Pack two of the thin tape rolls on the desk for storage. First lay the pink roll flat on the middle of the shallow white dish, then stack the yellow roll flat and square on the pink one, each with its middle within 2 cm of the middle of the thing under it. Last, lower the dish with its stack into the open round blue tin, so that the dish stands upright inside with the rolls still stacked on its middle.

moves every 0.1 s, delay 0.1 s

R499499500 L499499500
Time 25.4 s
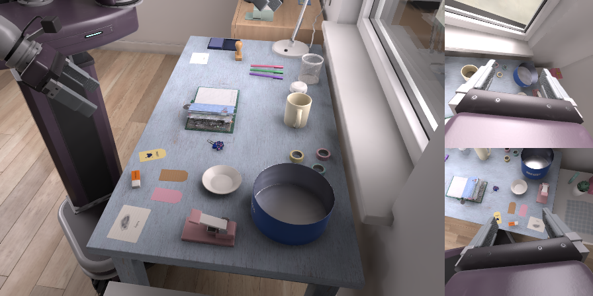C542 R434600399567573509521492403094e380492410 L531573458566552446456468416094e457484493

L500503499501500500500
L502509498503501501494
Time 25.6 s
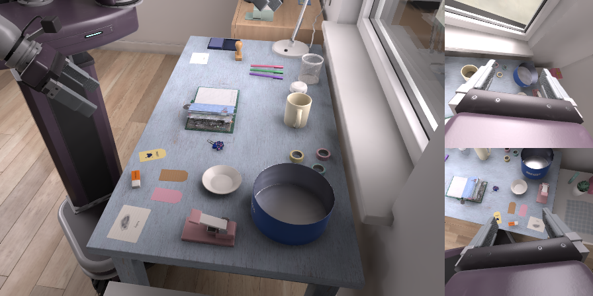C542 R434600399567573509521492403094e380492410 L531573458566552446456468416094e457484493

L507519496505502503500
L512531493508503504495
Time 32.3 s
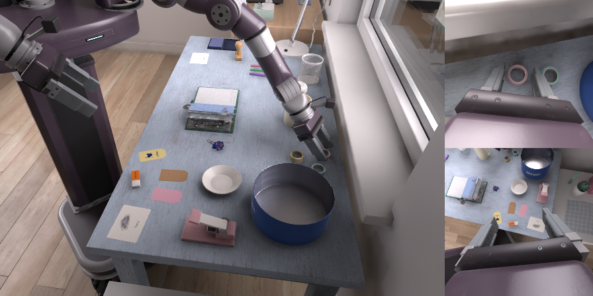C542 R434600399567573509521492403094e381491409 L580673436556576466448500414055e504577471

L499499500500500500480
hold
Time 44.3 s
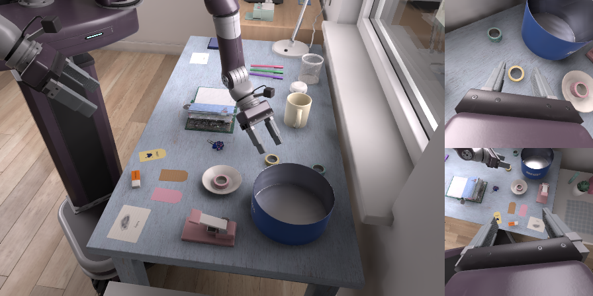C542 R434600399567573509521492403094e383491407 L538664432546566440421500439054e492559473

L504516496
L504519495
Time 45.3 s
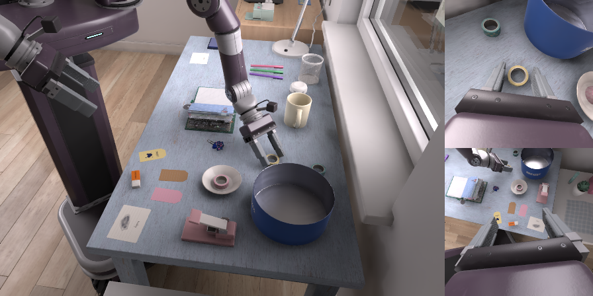C542 R434600399567573509521492403094e383491407 L540674429546566440421500439042e492570472

hold
hold
L499499500500500500493
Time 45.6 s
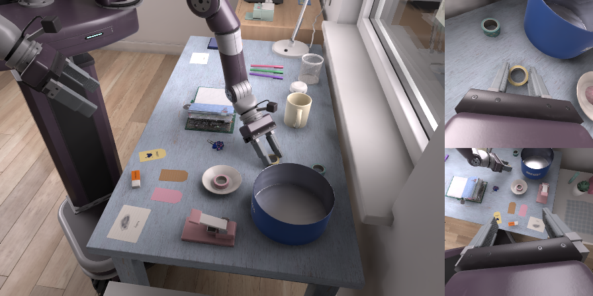C542 R434600399567573509521492403094e383491407 L540674429546566440421500439040e492570472

L499499500500500500504
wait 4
L498492502
L495484503
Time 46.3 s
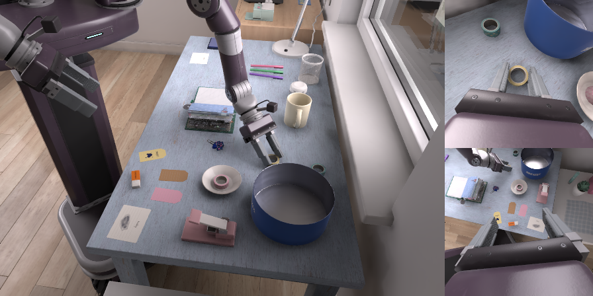C542 R434600399567573509521492403094e383491407 L540673429545566440421500439040e492570472

L487473502500503500500
L477468499500508500500
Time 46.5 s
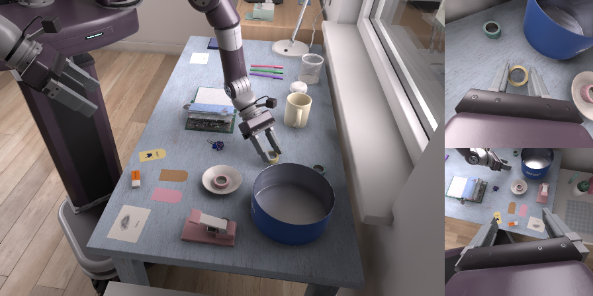C542 R434600399567573509521492403094e383491407 L539669430545566440421500439040e492567472

L464475489500515500500
L452487478500522500500
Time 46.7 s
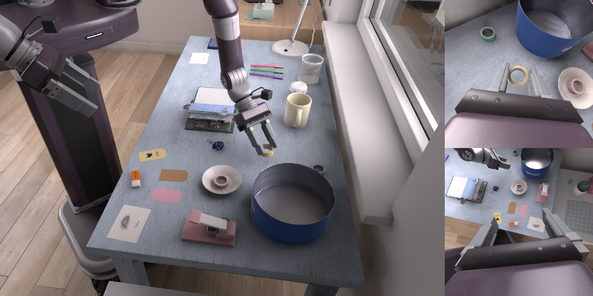C542 R434600399567573509521492403094e383491407 L533663429541566438417500445040e491559473

L446496472500525500500
L446498472499525500500
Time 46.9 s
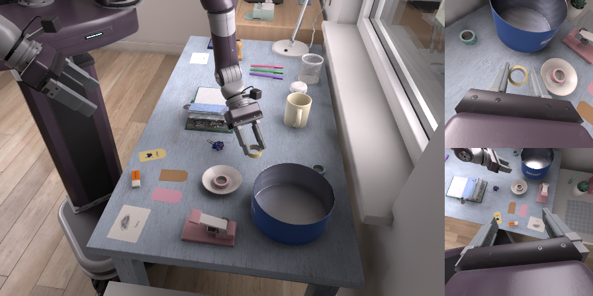C542 R434600399567573509521492403094e383491407 L523661424531567432409501459040e489556471

L453499476499522501500
L462499482499518501500
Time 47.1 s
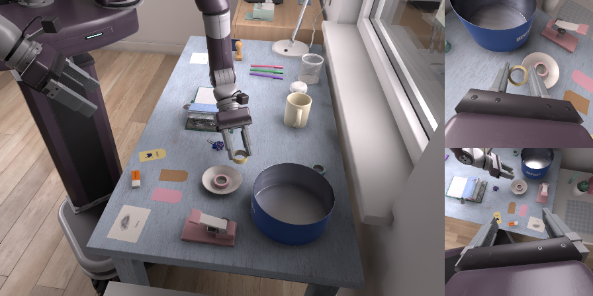C542 R434600399567573509521492403094e383491407 L512661418519566428403501476040e487555468

L476498489500511500500
L488499495500505500500
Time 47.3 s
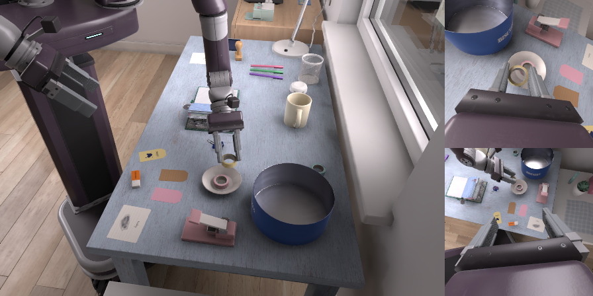C542 R434600399567573509521492403094e383491407 L505661415510566426401500487040e486555466

hold
L498499500500501500500
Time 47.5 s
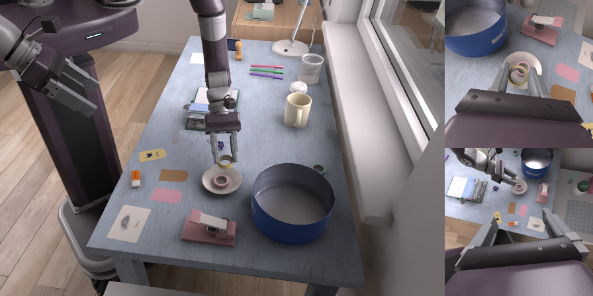C542 R434600399567573509521492403094e383491407 L503661414508566426401500489040e485555465

L499498500500501500500
hold
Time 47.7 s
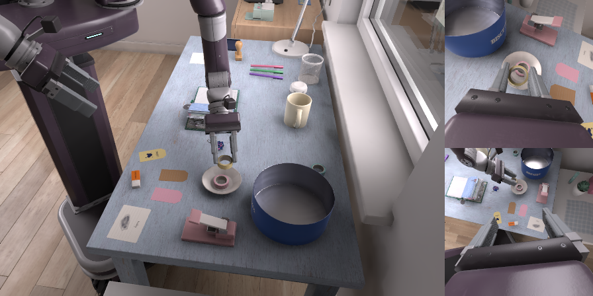C542 R434600399567573509521492403094e383491407 L503661414508566426401500490040e485555465

hold
hold
L497501495
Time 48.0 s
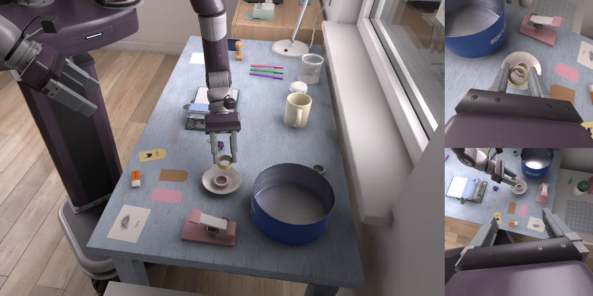C542 R434600399567573509521492403094e383491407 L503661414507566426400500490040e485555465

L495503488
L493508481
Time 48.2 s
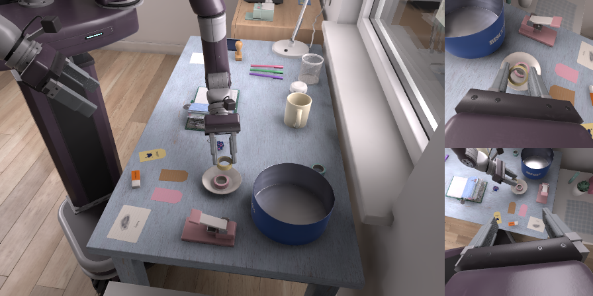C542 R434600399567573509521492403094e383491407 L503661412507566426400500490040e485555465

L493512479
L495512486
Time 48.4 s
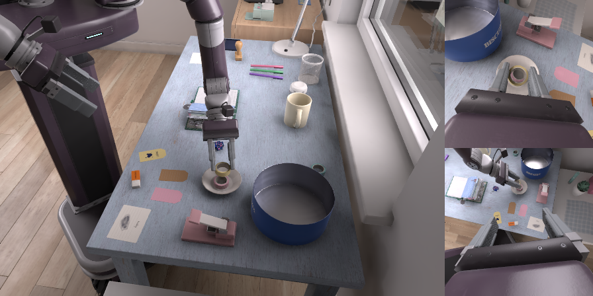C542 R434600399567573509521492403094e383491407 L501664408507567426400500490040e483557462

L497511496499500500513
L499506501
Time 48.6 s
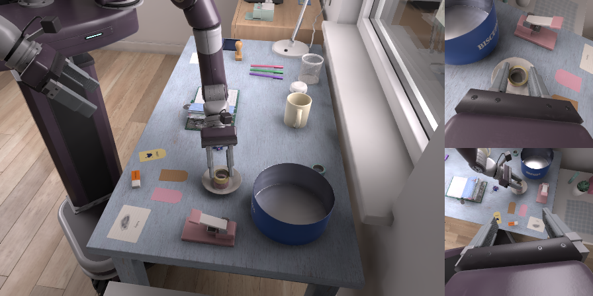C542 R434600399567573509521492403094e383491407 L501666405507566426400500490043e482560459

L499501501
L499499500
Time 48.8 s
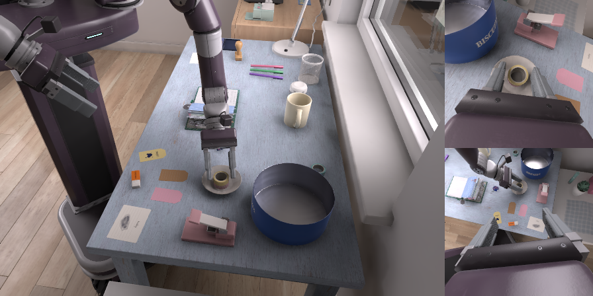C542 R434600399567573509521492403094e383491407 L501668405507566425400500490053e482562459

hold
hold
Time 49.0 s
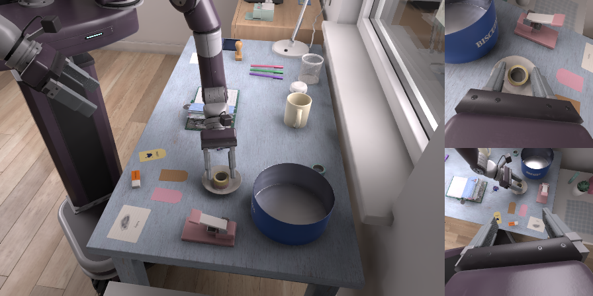C542 R434600399567573509521492403094e383491407 L501668405507566425400500490053e482563459

hold
hold
L499495505
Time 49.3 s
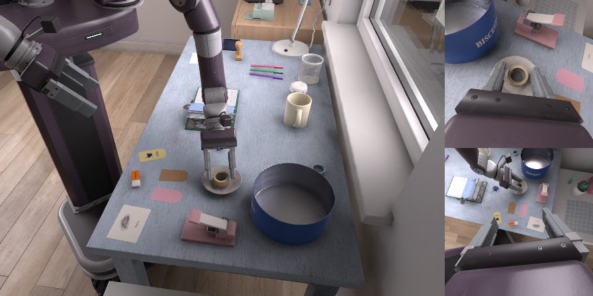C542 R434600399567573509521492403094e383491407 L501668405507566425400500490053e482563459

L498491511500499500497
L497488518500495504500
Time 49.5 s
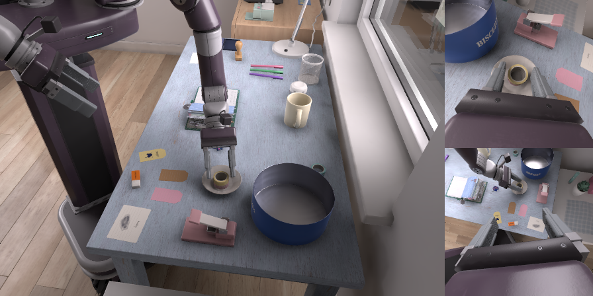C542 R434600399567573509521492403094e383491407 L501667407507566425401500490053e482562460

L495487522500490509497
L495491518499484514500
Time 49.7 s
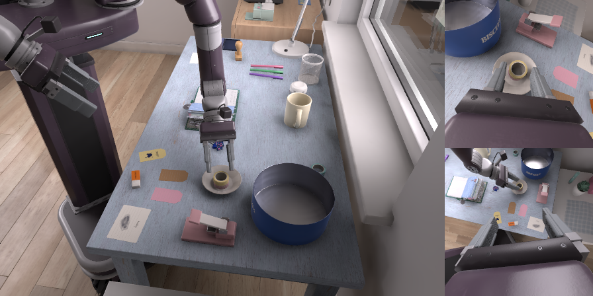C542 R434600399567573509521492403094e383491407 L500664411509566426401496485047e482559462

L495498511499480517496
L494502508498477519500
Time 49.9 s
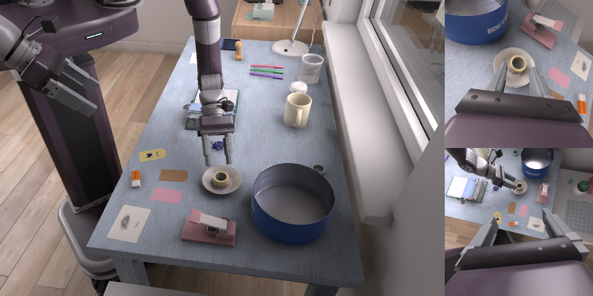C542 R434600399567573509521492403094e383491407 L499663414511567426405485472043e483556464

L494502508498477519496
L494501509498477519500
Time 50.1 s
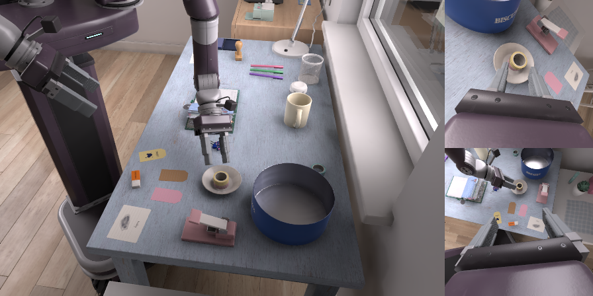C542 R434600399567573509521492403094e383491407 L498663416514568428415471457039e482556463

L495501509497477519496
L495501509497476518500
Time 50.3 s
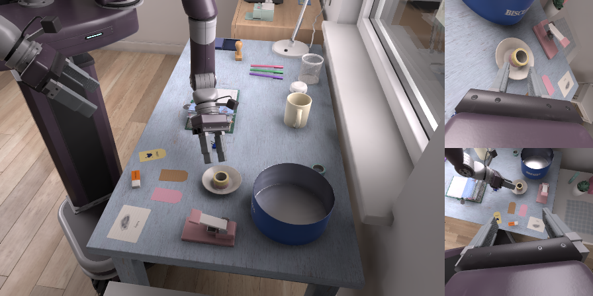C542 R434600399567573509521492403094e383491407 L497664418516569429428459444035e482555463

L495502509497476518496
L495501508496477518500
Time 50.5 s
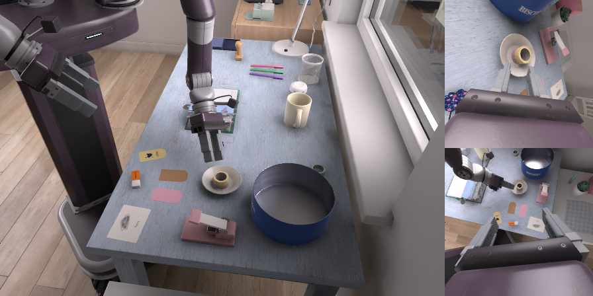C542 R434600399567573509521492403094e383491407 L496664420520570431446449433031e482555462

L494501508496477518496
L494502508497476518500
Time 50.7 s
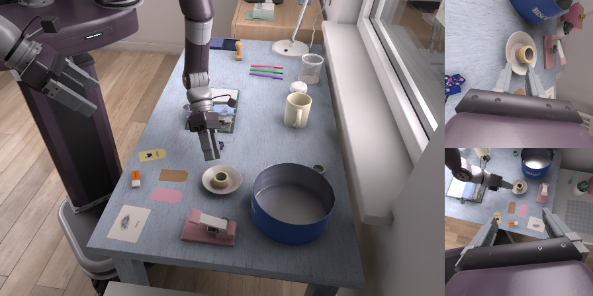C542 R434600399567573509521492403094e383491407 L495665421522570432465441427027e481555462

L494502509496476518496
L495502509496477517500
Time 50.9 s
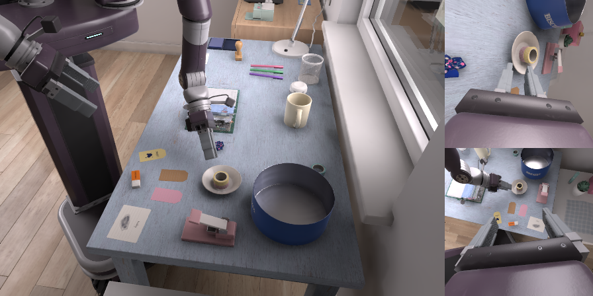C542 R434600399567573509521492403094e383491407 L494665423524572435488436424023e481554461

L495502508496477516500
L496504506496480514500
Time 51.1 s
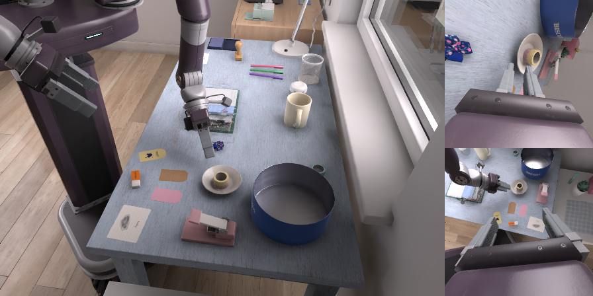C542 R434600399567573509521492403094e383491407 L493666425526573437509433426023e481554461

L497506503497485510500
L499506500498492506500
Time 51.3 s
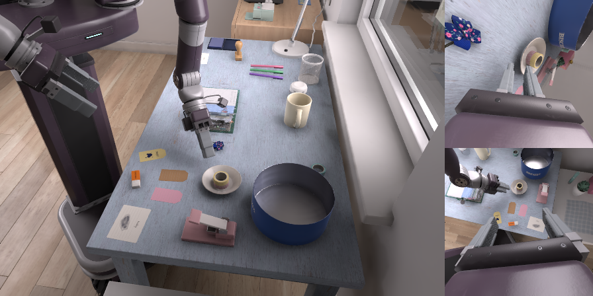C542 R434600399567573509521492403094e383491407 L492667426528574439526433431023e480555460

L500504499499497502497
L500501500500500500497
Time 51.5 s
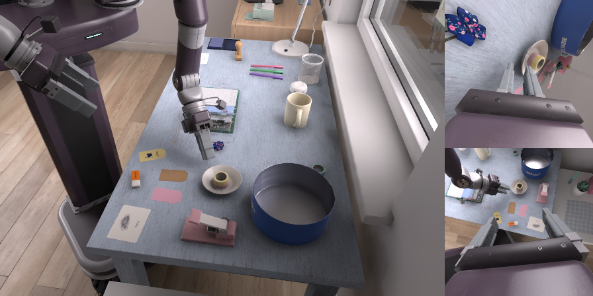C542 R434600399567573509521492403094e383491407 L492668426528574439531433433022e480556459

L499500501
hold
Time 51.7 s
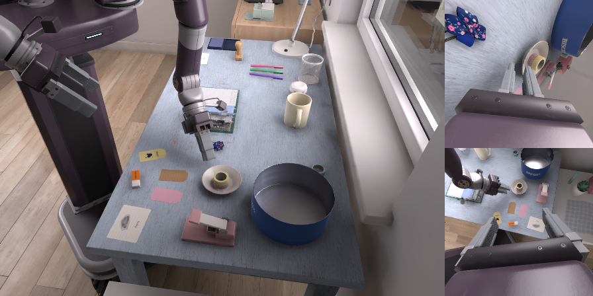C542 R434600399567573509521492403094e383491407 L493669426528574439531433433020e480557459

hold
L499499500
hold
L500499500
L502501497
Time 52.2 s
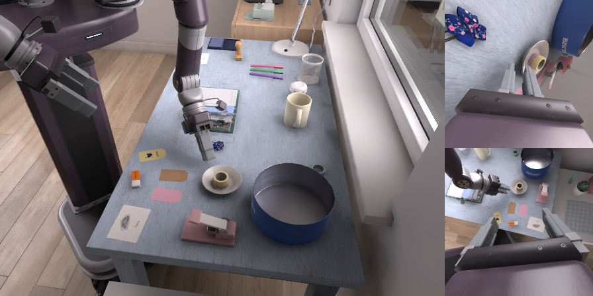C542 R434600399567573509521492403094e383491407 L492669426528574439531433433020e480557459

L504504494
L505508490
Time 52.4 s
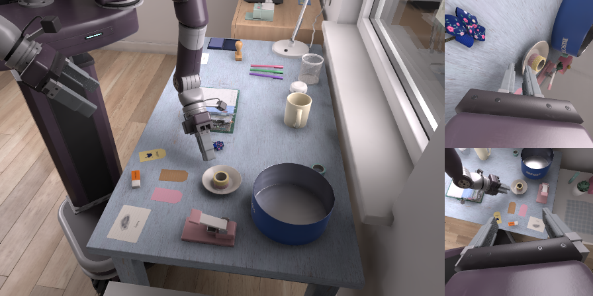C542 R434600399567573509521492403094e383491407 L493669425528574439531433433020e480557459

L507509488
L505507489
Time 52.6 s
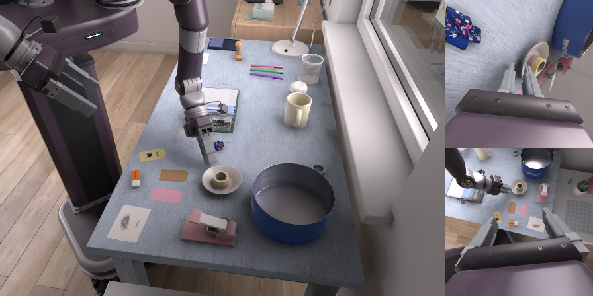C542 R434600399567573509521492403094e383491407 L494671423528574439531433433020e480559458

L504504491
L503502493
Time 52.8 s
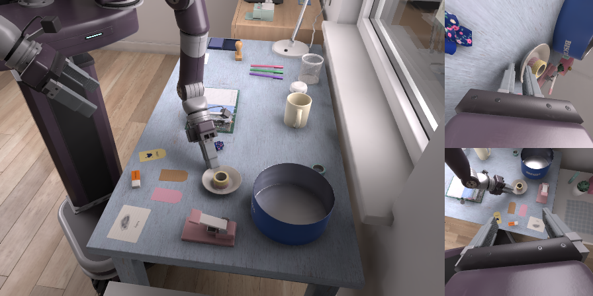C542 R434600399567573509521492403094e383491407 L496673420528574439531433433020e479561456

L502500495
hold
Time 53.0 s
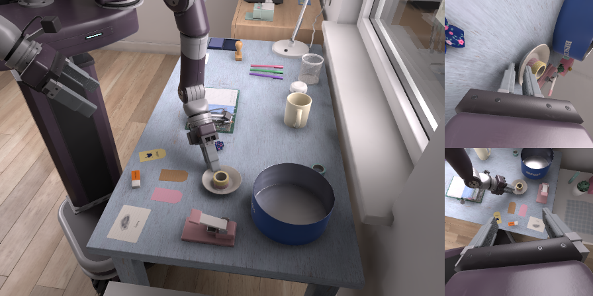C542 R434600399567573509521492403094e383491407 L496674419528574439531433432020e479561456

L500500498
hold
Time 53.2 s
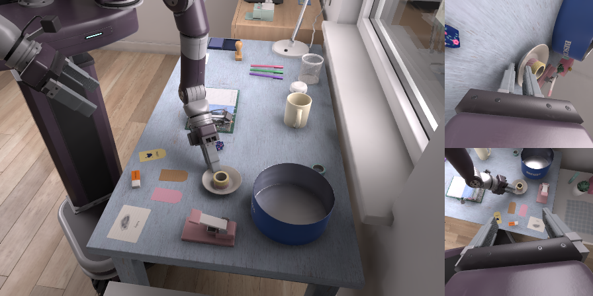C542 R434600399567573509521492403094e383491407 L497674418528574439531433432020e479561455

L500500499500499500479
hold
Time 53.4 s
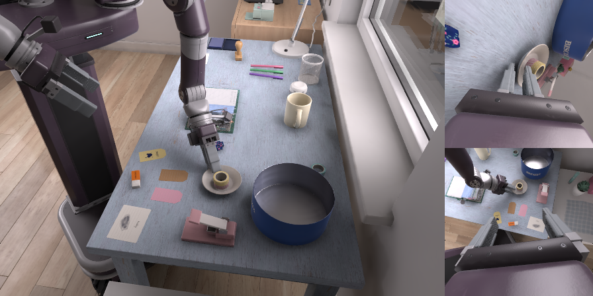C542 R434600399567573509521492403094e383491407 L497674418528574439531433432020e479561455

hold
hold
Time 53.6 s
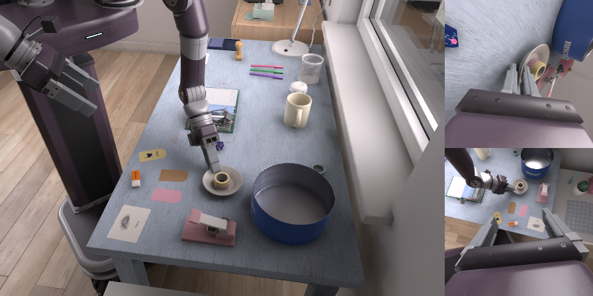C542 R434600399567573509521492403094e383491407 L497674418528574439531433433013e479561455

hold
hold
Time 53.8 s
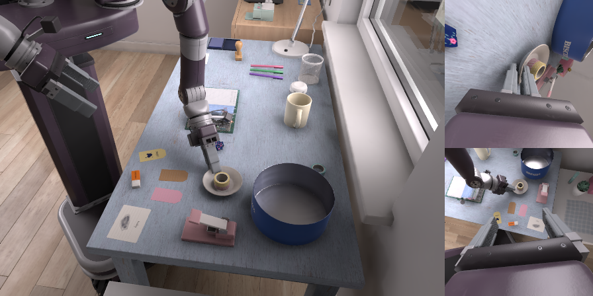C542 R434600399567573509521492403094e383491407 L497674418528574439531433433013e479562455

L499497501498501499500
L499494500495501498500
L500489500491500496500
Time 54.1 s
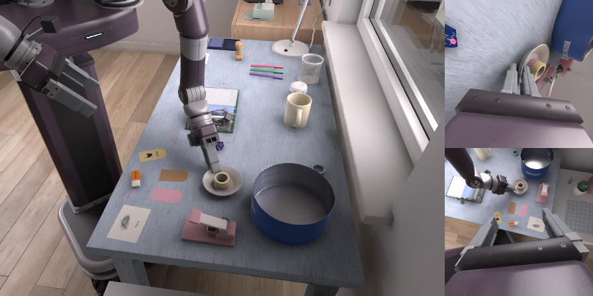C542 R434600399567573509521492403094e383491407 L497673418528573438531432433013e479562455

L501484499488500494500
L504474497489500494500
